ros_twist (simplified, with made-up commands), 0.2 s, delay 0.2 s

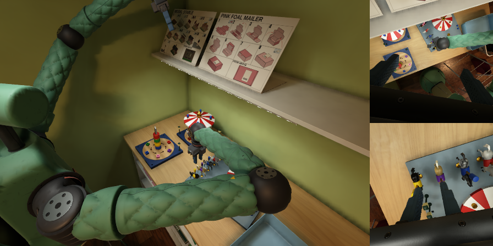R 694 -219 169, 1 0 -100, 99 -12 1, 32. L 740 -32 834, 12 -33 -94, -71 -69 15, 110. Base. Camera 88 -685 968, 60 55 -58, 66 -75 -4

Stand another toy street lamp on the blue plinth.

right_twist: {linear: {x: -0.086, y: -0.206, z: -0.007}, angular: {x: 0.03, y: -0.01, z: 0.08}}
right_gripper: {position: 0.032}
left_twist: {linear: {x: -0.001, y: 0.002, z: 0.001}, angular: {x: 0.00, y: 0.00, z: 0.00}}
left_gripper: {position: 0.110}
cmd_vel: {linear: {x: 0.000, y: 0.000}, angular: {z: 0.00}}
